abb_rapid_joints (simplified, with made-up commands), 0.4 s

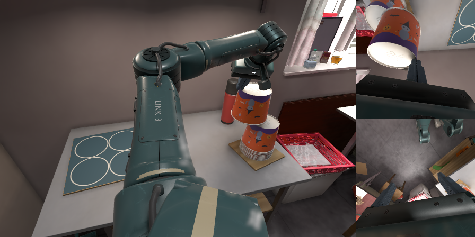R joints -7 128 28 125 -49 81 -136, 317 -269 1006, 0 0 -100, 0 100 0, 110. L joints 104 26 -94 74 -108 83 -122, 646 174 974, 50 18 -85, -19 98 9, 1. Torso joints 276. Base. Camera 7 215 1259, 79 23 -57, 28 -96 0
T_ROB_R: MoveAbsJ [-7.2,128.3,27.5,125.4,-49.2,81.1,-135.9], v10, fine, tool0;
T_ROB_R: g_MoveTo 110.0;
T_ROB_L: MoveAbsJ [103.8,26.0,-94.0,74.2,-108.2,83.1,-121.9], v10, fine, tool0;
T_ROB_L: g_MoveTo 0.5;
Set_torso [276.3];
Set_base [0.0,0.0,0.0];

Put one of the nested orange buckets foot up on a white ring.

T_ROB_L: MoveAbsJ [105.2,43.3,-95.1,86.6,-109.5,87.0,-116.8], v400, fine, tool0;
T_ROB_L: g_MoveTo 4.1;
Set_base [-0.1,-0.1,0.0];
